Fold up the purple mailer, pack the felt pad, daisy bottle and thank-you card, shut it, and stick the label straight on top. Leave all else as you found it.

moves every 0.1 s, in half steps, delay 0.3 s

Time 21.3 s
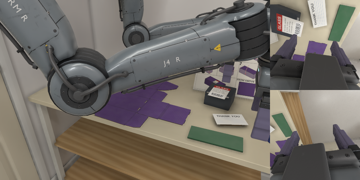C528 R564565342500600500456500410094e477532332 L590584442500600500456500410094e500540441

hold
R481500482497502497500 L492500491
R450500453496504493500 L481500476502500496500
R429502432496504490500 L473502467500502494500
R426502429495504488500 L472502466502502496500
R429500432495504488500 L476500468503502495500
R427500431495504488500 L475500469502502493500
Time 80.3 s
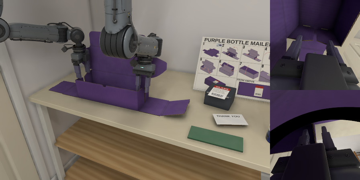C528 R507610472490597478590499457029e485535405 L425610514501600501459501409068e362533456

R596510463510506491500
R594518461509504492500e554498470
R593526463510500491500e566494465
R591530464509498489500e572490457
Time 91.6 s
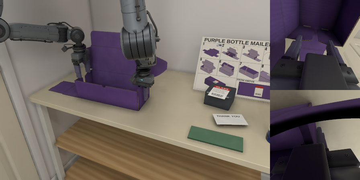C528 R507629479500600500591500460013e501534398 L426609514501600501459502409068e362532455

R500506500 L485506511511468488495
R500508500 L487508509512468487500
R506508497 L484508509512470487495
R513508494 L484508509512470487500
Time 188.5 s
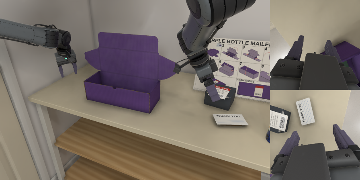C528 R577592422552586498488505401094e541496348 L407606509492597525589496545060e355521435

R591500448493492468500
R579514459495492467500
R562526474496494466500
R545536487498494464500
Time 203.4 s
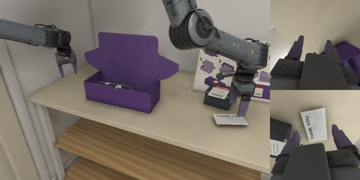C528 R602624436500600499494499400088e538527397 L407606509492597525589496545060e355521435

R500532500
R500518500
hold
R500500500
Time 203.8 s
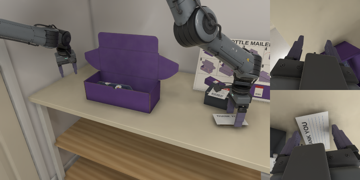C528 R602634436500600500493500400088e542526401 L407606509492597525589496545060e355521435

R500500500500500500497
R500500500500500500496
hold
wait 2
R500500500500500500497
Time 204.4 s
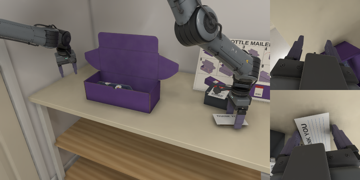C528 R602634436500600500493500400088e542526401 L407606509492597525589496545060e355521435

hold
R500500500500500500497
hold
R500500500500500500497
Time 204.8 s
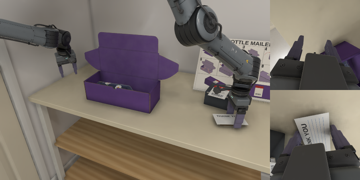C528 R602634436500600500493500400081e542526401 L407606509492597525589496545060e355521435

hold
hold
hold
hold
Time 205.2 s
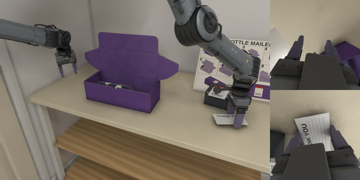C528 R602634436500600500493500400076e542526401 L407606509492597525589496545060e355521435

R499456501
R500412503
R499398499
R494400503
R475408509503500500500e457518509
R454422517504502496500
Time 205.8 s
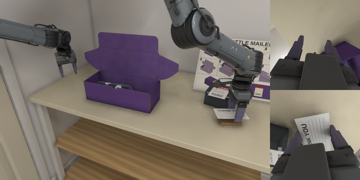C528 R602622436500600500493500400076e536528396 L407606509492597524589496545060e355521435

R429452526506504495500
R412480533509504492500
R406496536510504491500
R404500537510504491500
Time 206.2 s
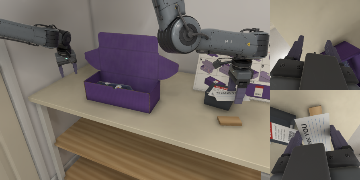C528 R595603439503600503492503400076e522533398 L407606509492597525589496545060e355521435

R407500540510504491500
R406502539510504491500e458474417
R406502539512504492500e481466413
R406500541512504492500
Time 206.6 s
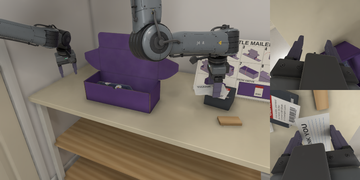C528 R574601447511599510490511401076e504532385 L407606509492597525589496545060e355521435

R407500543510504491500
R407502540507506493500
R406502539503508500500
R406502541497508505500
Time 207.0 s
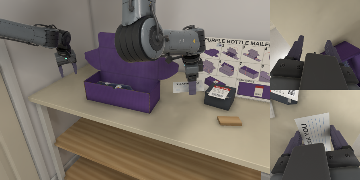C528 R553602456517597517487519403076e505524368 L407606509492597524589496545060e355521435

R405504544494508508500e535516533
R408504544494508508500e534520544
R408504544494510508500e524522554
R405504544495510510500e514524560
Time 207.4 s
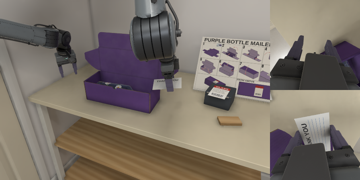C528 R532602464517597516482519404076e513525370 L407606509492597525589496545060e355521435

R407504546495508510500
R407502546492508509500
R405502547492510509500
R407502546494510508500
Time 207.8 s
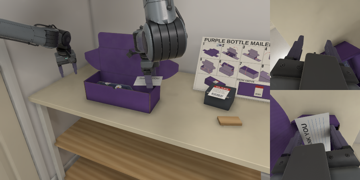C528 R511603474512599511473514405076e517530383 L407606509492597525589496545060e355521435

R408502544494508508500
R407502546495508510500
R405504544495510510500
R413502540494508508500
